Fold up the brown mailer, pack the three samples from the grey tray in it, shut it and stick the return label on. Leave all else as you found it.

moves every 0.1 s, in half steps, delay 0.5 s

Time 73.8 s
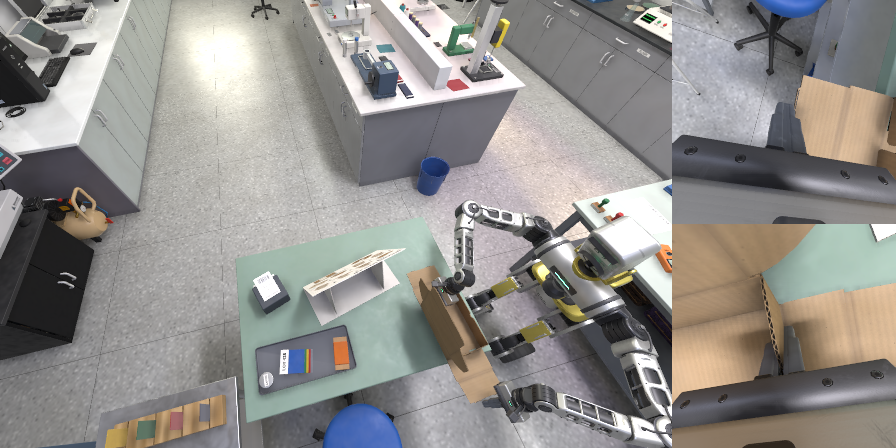C555 R598806356458589486469500595003e637744433 L633807263452588495469488594000e726745243

L498482520508500501500
L494464527514500503500
L489448537516502505500
L486440545519502506500
L481438556518502504500e489478507
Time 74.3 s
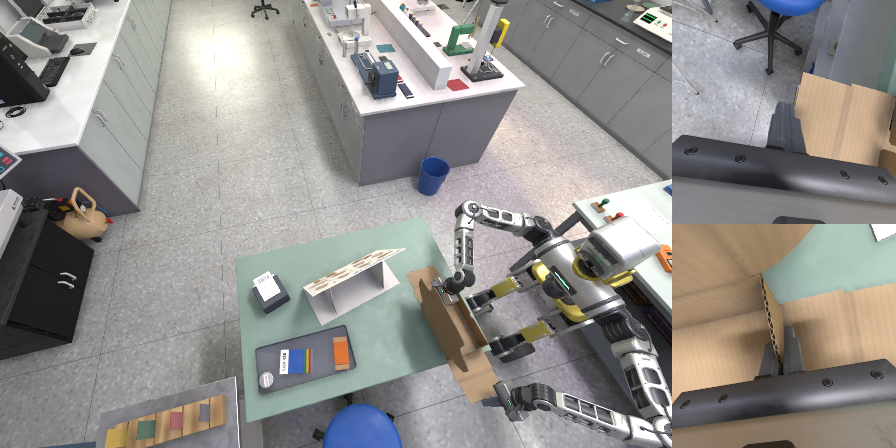C555 R598806356458589486469500595003e637744433 L633806264452587495469488594000e726745243

L479440564516502503520e477474512
L477450564512502503500e477476512
L479462560510500503540
L481474556506500501530
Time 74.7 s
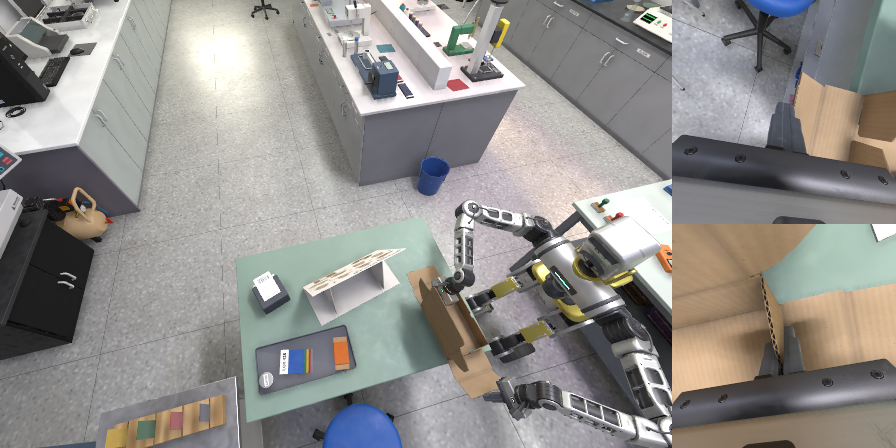C555 R598806356458589485468501595003e637744434 L632798269449586503469479593000e727744243

L480482554502502502535
L482500552
L482514554
L481524558
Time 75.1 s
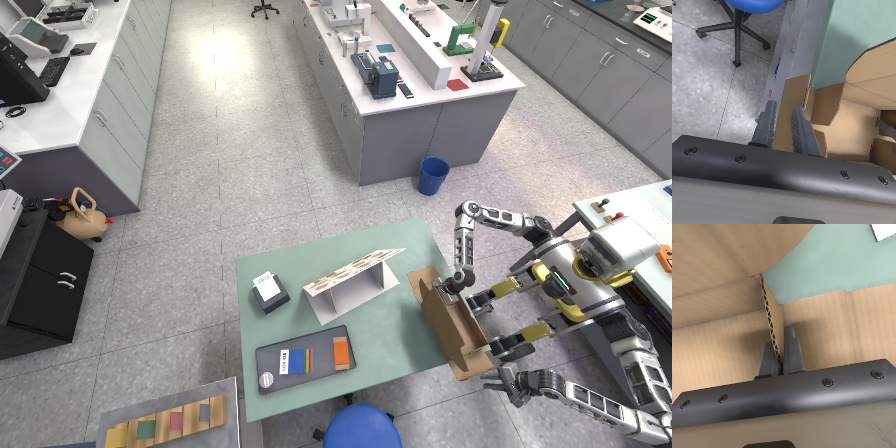C555 R598806356458589485468501595003e637744434 L628786281447584512470468590034e723739245

L479528560498500498495
L481530556486500495500
L482530548471500490495e434470556
L489534531465500489500
